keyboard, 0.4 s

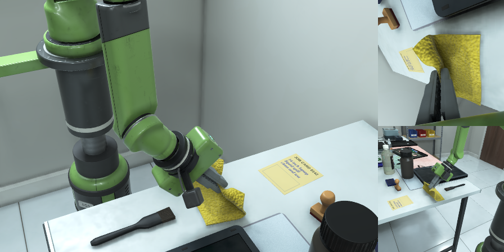R 66 540 537, 58 77 26, -70 64 -32, 4. Camera 572, 0 60 80, 100 -1 0

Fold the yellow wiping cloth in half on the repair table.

> a10 f2 s1 i1 l2 x4
